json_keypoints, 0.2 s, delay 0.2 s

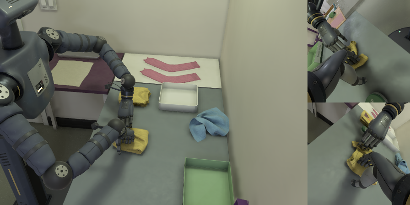R 435 12 28, -1 -7 -100, 10 99 -7, 60, tips 15 9 125, 21 84 125, 4 84 125, -13 85 122, -27 87 109. L 412 168 29, 0 7 -100, 1 100 7, 60, tips 15 -9 125, 21 -84 125, 4 -84 126, -13 -85 122, -28 -86 109. Base. Camera 688 -962 1042, -8 79 -60, 99 11 1
{"right": {"points": [436.3, 20.5, 147.2, 431.1, -27.3, 30.2, 439.4, 52.3, 24.8], "thumb": [14.8, 9.1, 124.5], "index": [21.1, 84.3, 125.1], "middle": [3.9, 84.3, 125.4], "ring": [-12.6, 84.8, 121.5], "little": [-27.4, 87.1, 109.1]}, "left": {"points": [412.1, 159.9, 149.2, 412.7, 208.6, 32.4, 412.1, 128.3, 26.6], "thumb": [15.4, -8.9, 124.8], "index": [21.1, -84.2, 125.2], "middle": [3.7, -84.4, 125.6], "ring": [-12.8, -84.8, 121.8], "little": [-27.8, -86.5, 109.1]}, "base": [0.0, 0.0, 0.000]}

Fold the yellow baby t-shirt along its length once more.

{"right": {"points": [436.2, 18.4, 146.0, 430.8, -29.8, 29.1, 439.3, 49.9, 23.5], "index": [21.0, 84.5, 125.1], "middle": [4.0, 84.2, 125.5], "ring": [-12.6, 85.0, 121.6], "little": [-27.0, 86.7, 109.0]}, "left": {"points": [413.6, 162.8, 148.0, 414.0, 198.7, 30.3, 413.6, 144.1, 26.3], "thumb": [15.4, -21.9, 124.3], "index": [21.1, -69.1, 125.3], "middle": [3.7, -68.9, 125.2], "ring": [-12.8, -69.7, 121.9], "little": [-27.8, -70.3, 109.2]}, "base": [0.2, 0.0, 0.000]}
